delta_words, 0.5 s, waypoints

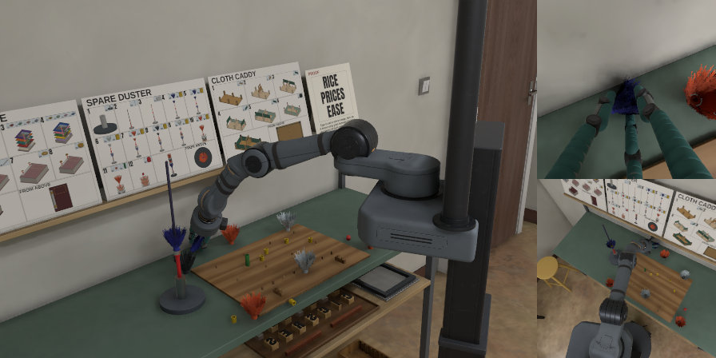R -286 853 1692, -28 77 57, 56 -35 75, 38. Base. Camera 888, -1 35 94, 100 4 0

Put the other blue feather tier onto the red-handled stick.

R right 57 up 44 near 99 tipnear 2 ccw 25 tipright 16 close 4 B500500500
